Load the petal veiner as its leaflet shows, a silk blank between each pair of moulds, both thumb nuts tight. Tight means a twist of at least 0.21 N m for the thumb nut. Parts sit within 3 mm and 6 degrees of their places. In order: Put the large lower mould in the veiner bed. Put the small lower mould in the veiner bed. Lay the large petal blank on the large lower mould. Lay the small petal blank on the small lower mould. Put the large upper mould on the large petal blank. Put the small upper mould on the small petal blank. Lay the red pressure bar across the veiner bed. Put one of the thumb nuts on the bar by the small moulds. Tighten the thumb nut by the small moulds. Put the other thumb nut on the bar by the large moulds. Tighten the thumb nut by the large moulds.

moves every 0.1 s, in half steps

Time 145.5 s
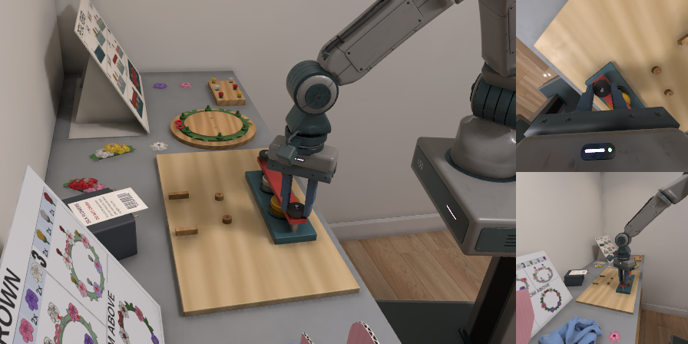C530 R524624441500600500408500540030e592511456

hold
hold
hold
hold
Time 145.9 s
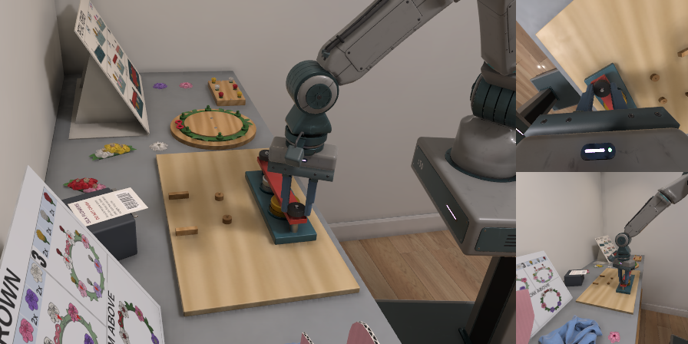C530 R524624441500600500402500520030e591510457

R500500500500510500500
R500500500500520500500
R500500500500518500500
R500500500500510500500
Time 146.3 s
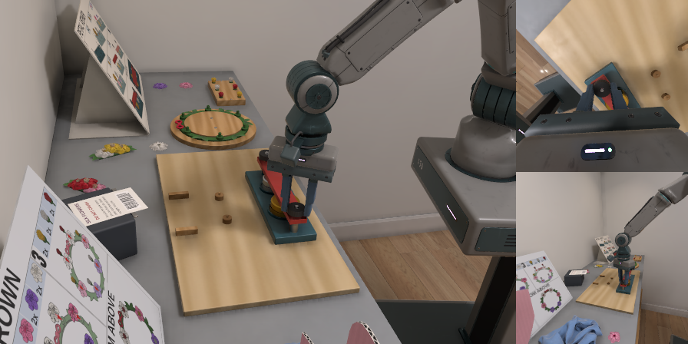C530 R524624441500600500404500528030e591511457

hold
hold
hold
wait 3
R500502500500502500520
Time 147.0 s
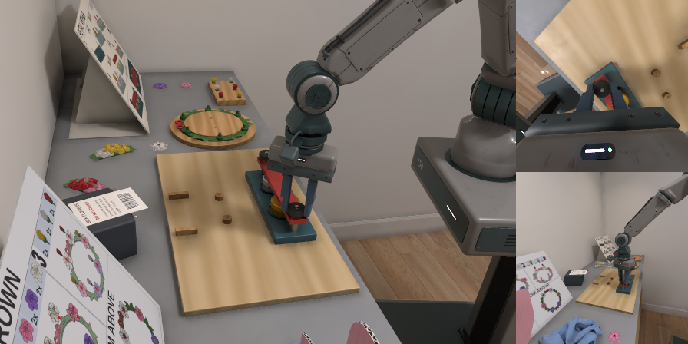C530 R524624441500600500404500529030e591511456

hold
hold
hold
R500484500
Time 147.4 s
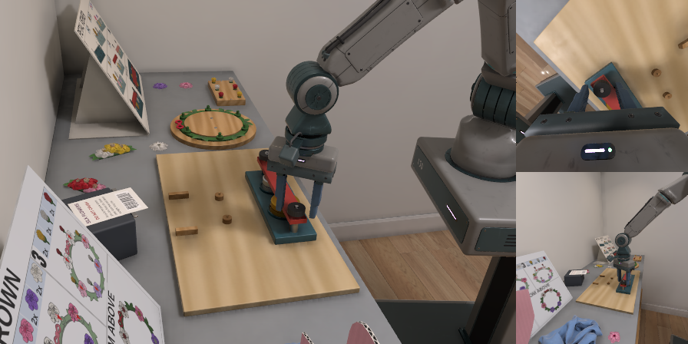C530 R524624440500600500405500530050e591511456

R500458500
R502428500494510502511
R506408502486528506500
R512400506480544510513
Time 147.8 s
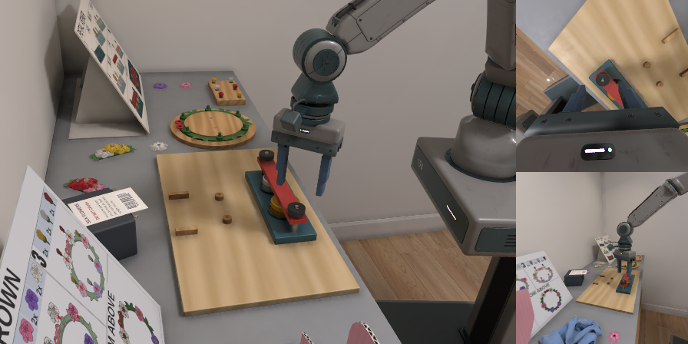C530 R525609441497600494409500541073e597505462

R518404510476554514500
R526414514476556516512
R536422520478554518500
R540434520482546516504
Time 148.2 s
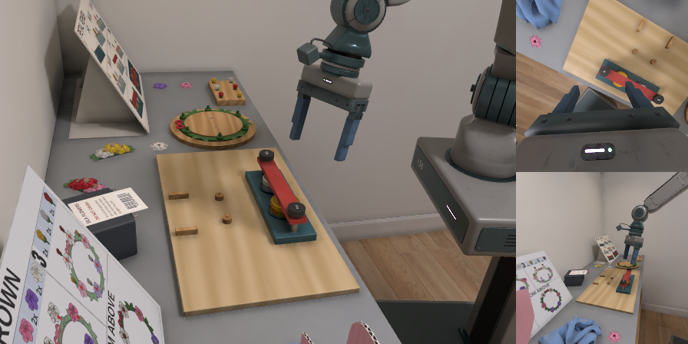C530 R531592444481596482431500572090e613494477

R536452518488532512500
R524472512494518506500
hold
hold
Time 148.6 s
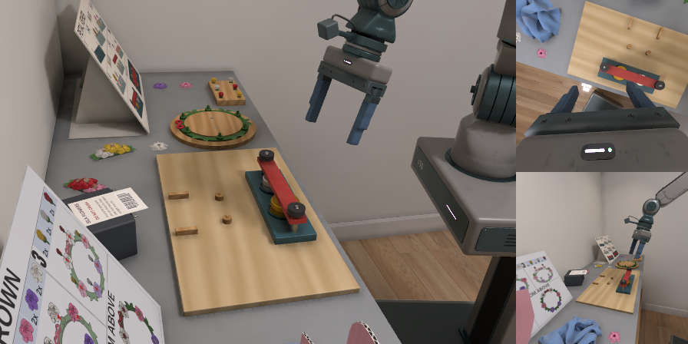C530 R535587446474595480440500580090e622491489

R500502500
hold
hold
hold
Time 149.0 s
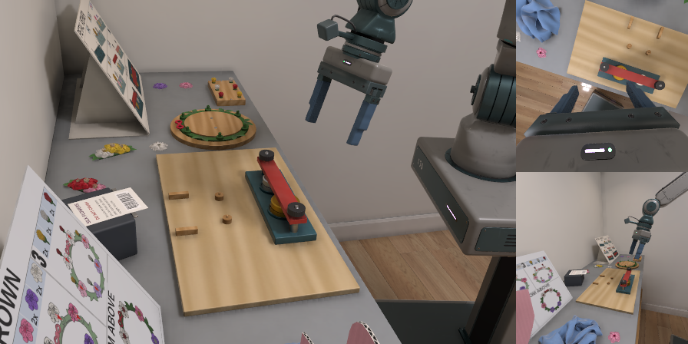C530 R535587446475595480440500580090e621491489

hold
hold
hold
hold
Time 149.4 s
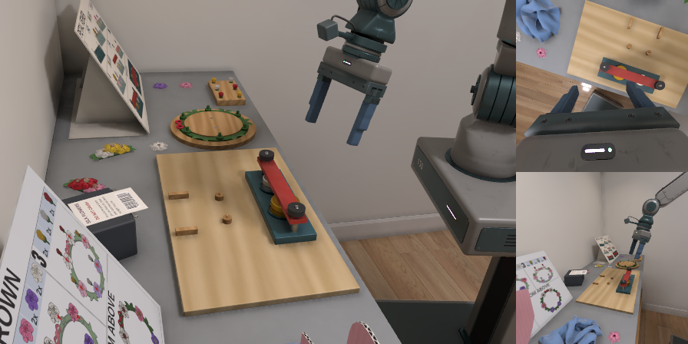C530 R535587446475595480440500580090e621491489

hold
hold
hold
hold
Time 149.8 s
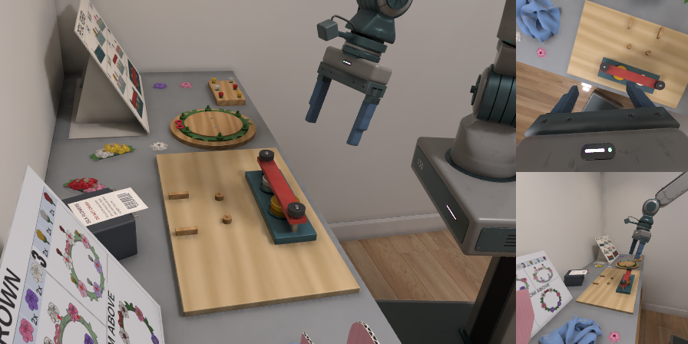C530 R535587446475595480440500580090e621491489

done
